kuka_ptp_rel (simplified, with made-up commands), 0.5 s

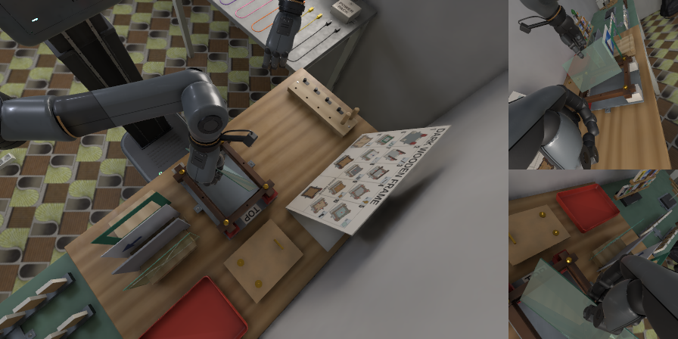R joints 74 21 -70 75 66 -99 139, 614 28 213, -10 35 -93, 28 -89 -36, 0, tips 16 41 123, 24 54 124, 6 53 124, -13 42 57. L joints -2 85 -1 116 107 -60 -40, 478 347 246, -1 0 -100, -51 86 0, 0, tips 15 -42 106, 24 -51 108, 6 -44 69, -13 -41 62. Torso joints 760. Base. Camera 817 -63 805, -22 26 -94, 68 74 4

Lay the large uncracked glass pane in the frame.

R: PTP_REL {A1 -2.84, A2 -0.92, A3 -0.37, A4 -1.09, A5 -2.21, A6 4.10, A7 1.08}
L: PTP_REL {A1 -0.23, A2 -0.01, A3 0.19, A4 -0.08, A5 0.12, A6 0.00, A7 -0.20}
